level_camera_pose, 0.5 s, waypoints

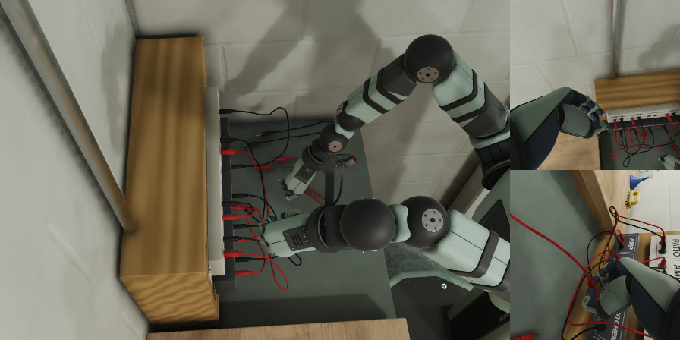R 77 1199 644, -37 87 33, -45 14 -88, 2, tips 15 28 90, 16 48 92, 5 37 53, -8 36 47. L 33 776 356, -8 79 60, 90 -20 39, 9, tips 13 -29 105, 18 -50 105, 3 -50 105, -10 -51 102. Base. Camera 1363, -1 87 50, 100 1 0
R519800411463587533455514412002t500500500i500500500m500500500r500500500 L508694339492579560590480539009t500500500i500500500m500500500r500500500 B500500500

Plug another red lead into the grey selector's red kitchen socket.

R503800416449581530479522405000t501506497i500494496r500500501 L508694339492579560590479539009i500499500r500499500
